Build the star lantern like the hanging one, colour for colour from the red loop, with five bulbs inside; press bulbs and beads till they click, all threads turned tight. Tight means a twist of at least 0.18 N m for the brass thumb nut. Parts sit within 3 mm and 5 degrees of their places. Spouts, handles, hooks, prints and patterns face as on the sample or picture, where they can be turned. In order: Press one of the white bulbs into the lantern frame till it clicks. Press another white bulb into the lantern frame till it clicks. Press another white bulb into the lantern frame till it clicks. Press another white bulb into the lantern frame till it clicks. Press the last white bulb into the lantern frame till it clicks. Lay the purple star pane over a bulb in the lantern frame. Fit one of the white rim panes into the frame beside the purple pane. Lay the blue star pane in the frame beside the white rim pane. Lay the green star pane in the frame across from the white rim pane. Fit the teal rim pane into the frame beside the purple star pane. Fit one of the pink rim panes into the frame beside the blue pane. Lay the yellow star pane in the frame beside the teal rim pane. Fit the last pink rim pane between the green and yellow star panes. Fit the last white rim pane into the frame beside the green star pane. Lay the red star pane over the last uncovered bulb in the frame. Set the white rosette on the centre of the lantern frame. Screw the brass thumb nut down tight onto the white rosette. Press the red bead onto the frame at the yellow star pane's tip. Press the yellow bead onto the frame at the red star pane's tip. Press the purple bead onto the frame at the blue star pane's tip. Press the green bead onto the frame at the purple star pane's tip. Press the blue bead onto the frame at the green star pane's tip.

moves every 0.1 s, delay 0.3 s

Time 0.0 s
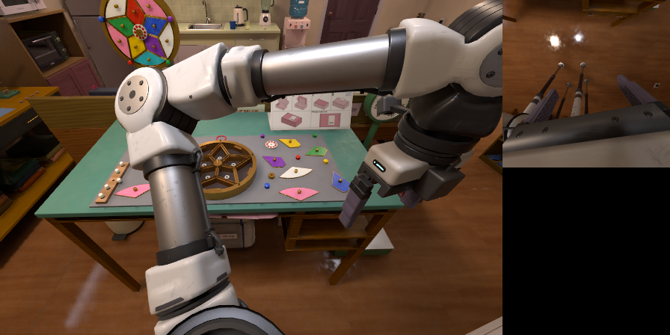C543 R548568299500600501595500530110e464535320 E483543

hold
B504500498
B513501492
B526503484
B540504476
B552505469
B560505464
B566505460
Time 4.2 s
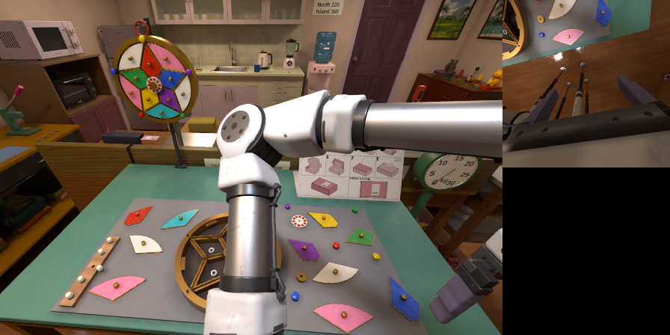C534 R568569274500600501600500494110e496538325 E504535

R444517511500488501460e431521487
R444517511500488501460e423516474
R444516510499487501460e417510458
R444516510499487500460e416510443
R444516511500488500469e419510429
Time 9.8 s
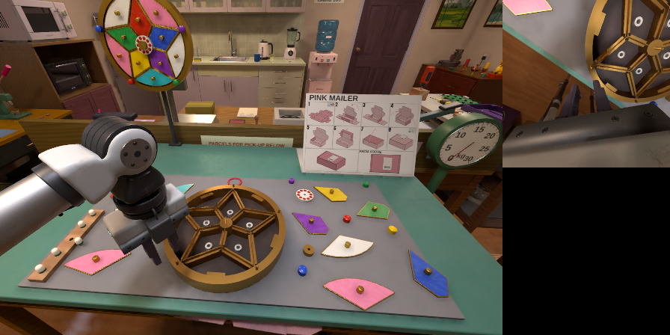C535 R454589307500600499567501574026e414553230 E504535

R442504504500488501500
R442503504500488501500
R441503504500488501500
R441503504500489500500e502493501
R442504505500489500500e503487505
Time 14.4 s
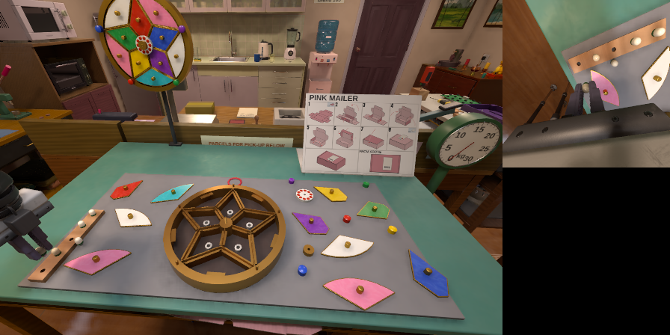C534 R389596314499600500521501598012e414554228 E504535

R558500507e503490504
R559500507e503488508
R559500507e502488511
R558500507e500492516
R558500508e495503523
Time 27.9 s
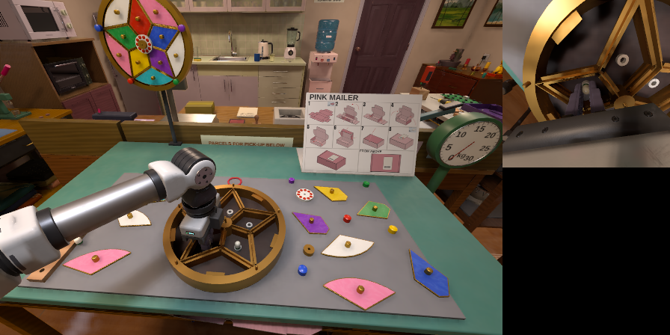C535 R470612329499600500521500598012e414552258 E504535

R500497500500500500510
R500497500500500500506
hold
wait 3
R500497500
R500489500
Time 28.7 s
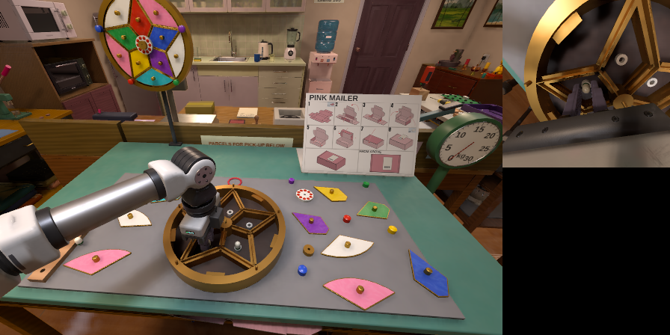C534 R470612329499600500521500598018e414552258 E504535

R497477500
R493464501
R481463503500500500507
R463474506
R448489509e496505482
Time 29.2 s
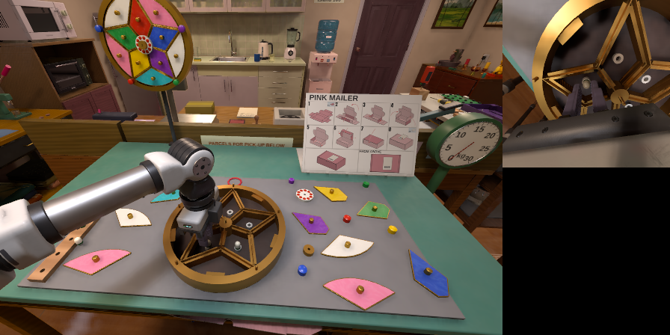C535 R469606329499600500521500598018e414551257 E504535

R442497510e496507484
R441500510500500500500
R441501510
R440501511
R440501511
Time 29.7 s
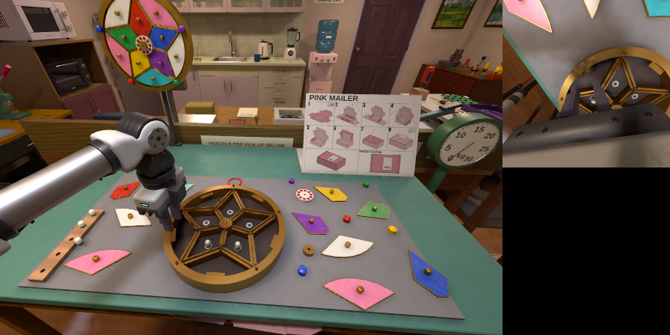C535 R448596333499600500521500598025e414550250 E504535

R441501510
R441501510
R441501511
R441501511
R441503511
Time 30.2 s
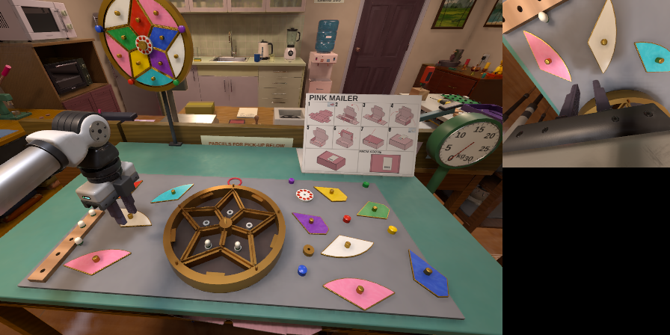C535 R418596337500600500521500598025e412555248 E504535

R443505511
R451511509
R463517507
R477520505
R490517503
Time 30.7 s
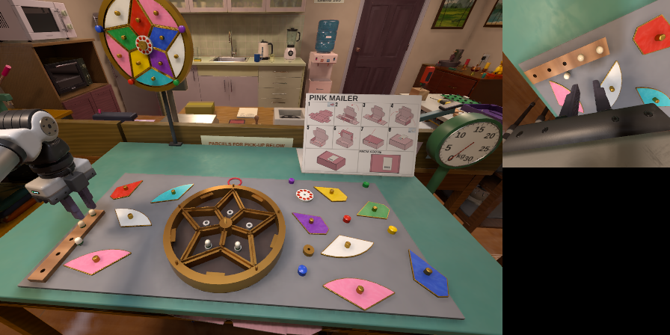C535 R389598342500600500520500598025e412558256 E504535

R498511501
R500505501
hold
hold
hold
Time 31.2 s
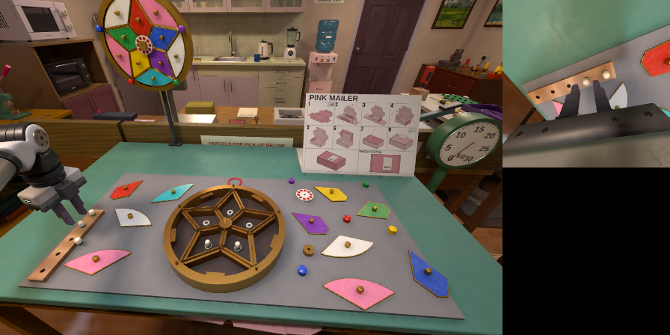C535 R381605344499600500521500598025e412562260 E504535

R500508500
R500515500
R500518500
R500513500
R500508500
R500504500
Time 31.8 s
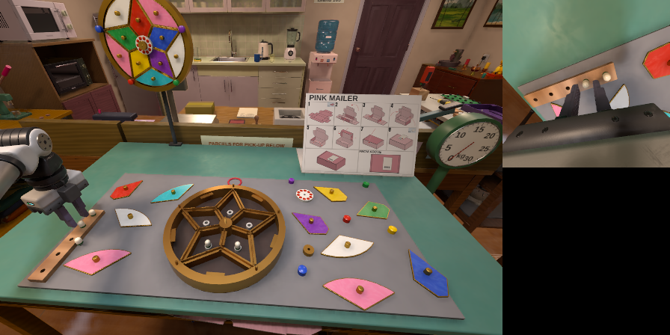C534 R381608344499600500521500598025e411564260 E504535

hold
hold
R500500500500500500474
hold
hold
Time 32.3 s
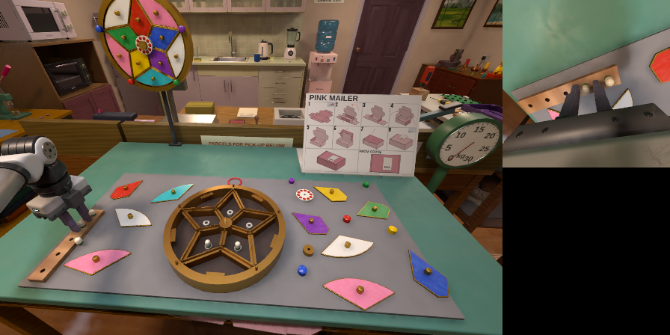C535 R381612344499600500521500598025e411566259 E504535

hold
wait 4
R500493500
R501485500
R504472501
R511464501
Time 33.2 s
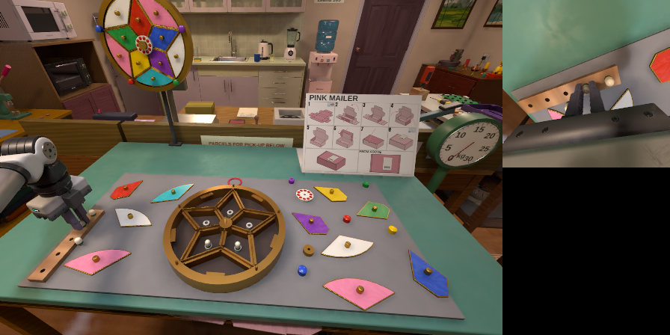C535 R381612344499600500521500598012e411566259 E504535

R526465501
R542473501
R552485501
R556492502
R557498501
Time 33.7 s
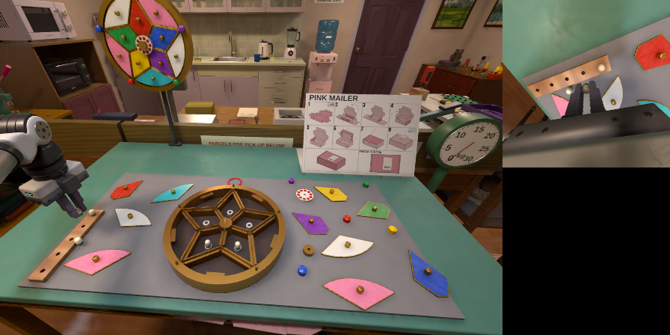C535 R384601344499600500521500598012e412559259 E504535

R557499502
R557500502
R558500502
R558500502
R557500502
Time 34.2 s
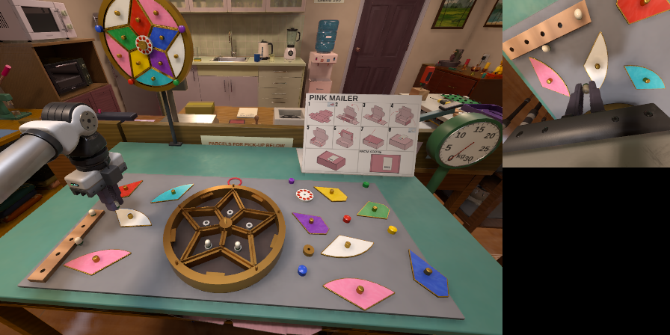C535 R410595345498600500521500598012e413555256 E504535

R556500502e506490514
R556500502
R555501502
R552503501
R541509501
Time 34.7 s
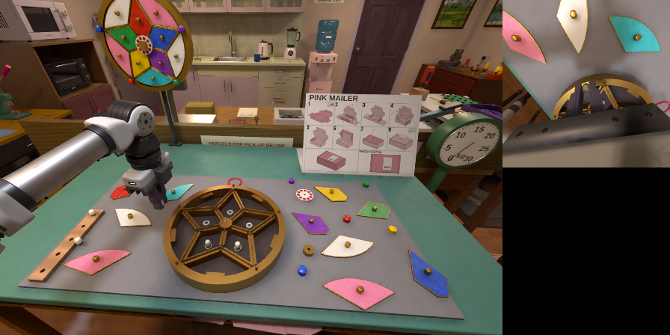C535 R442595346499600500521500598012e415552261 E504535

R529515501
R515516500
R506512500
R500507500
R499504500
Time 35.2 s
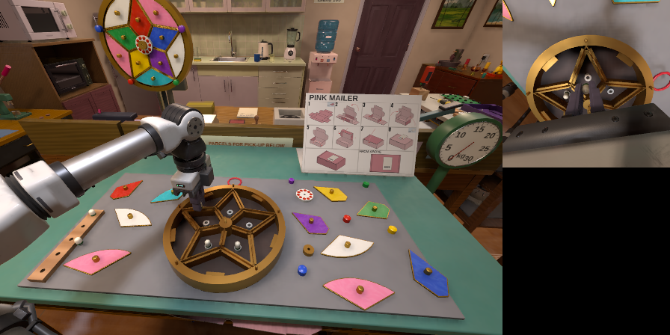C534 R464598347499600500521500598012e418549270 E504535

R499502500
hold
hold
hold
R499508500
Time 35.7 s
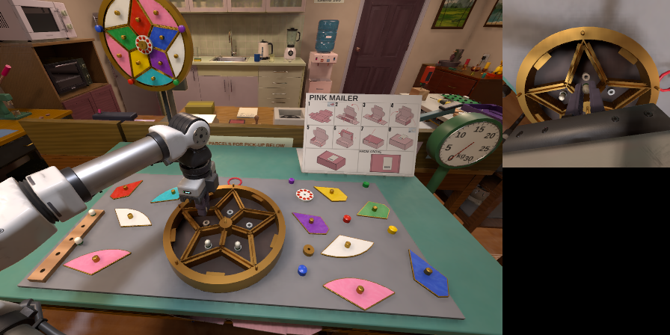C535 R466602347499600500521500598012e417551271 E504535

R499516500
R499521500
R499520500
R500517500
R500514500
R500513500
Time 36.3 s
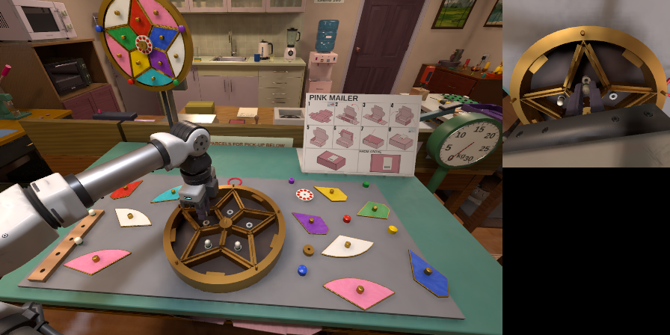C535 R465607347499600500521500598012e417553271 E504535

R500513500
R500516500
R500517500
R500509500
R499501500
